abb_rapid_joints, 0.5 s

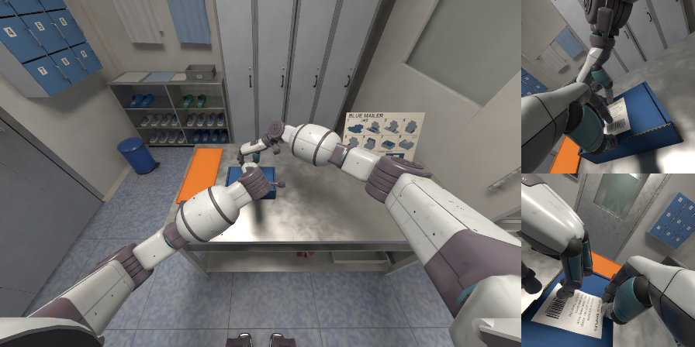R joints 74 23 -77 68 106 -52 -52, 745 67 901, -6 17 -98, 14 98 16, 4, tips 22 46 153, 30 69 155, 6 70 154. L joints 39 25 -53 115 -8 -94 63, 627 46 914, 19 11 -97, -96 -20 -21, 24, tips 21 -36 153, 30 -81 155, 5 -80 154. Torso joints 555. Base. Head 0 48. Camera 125 0 1533, 67 0 -74, 0 -100 0
T_ROB_R: MoveAbsJ [73.7,22.8,-77.4,67.8,105.6,-52.3,-52.4], vmax, fine, tool0;
T_ROB_R: g_MoveTo 3.7;
T_ROB_R: Set_thumb [22.0,45.7,152.8];
T_ROB_R: Set_index [30.2,69.4,154.6];
T_ROB_R: Set_middle [5.6,70.1,154.1];
T_ROB_L: MoveAbsJ [39.1,24.6,-53.2,114.8,-8.3,-94.3,62.8], vmax, fine, tool0;
T_ROB_L: g_MoveTo 24.1;
T_ROB_L: Set_thumb [21.4,-35.9,153.5];
T_ROB_L: Set_index [29.5,-80.7,154.8];
T_ROB_L: Set_middle [5.3,-80.1,154.0];
Set_torso [554.5];
Set_base [0.0,0.0,0.0];
Set_head [0.0,47.8];

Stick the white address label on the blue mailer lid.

T_ROB_R: MoveAbsJ [73.4,22.8,-77.4,67.6,105.6,-52.2,-52.7], vmax, fine, tool0;
T_ROB_R: g_MoveTo 9.8;
T_ROB_R: Set_thumb [23.0,39.7,155.8];
T_ROB_R: Set_middle [5.6,70.2,154.3];
T_ROB_L: MoveAbsJ [39.2,24.6,-53.2,114.7,-8.3,-94.3,62.8], vmax, fine, tool0;
T_ROB_L: Set_thumb [21.2,-35.4,153.4];
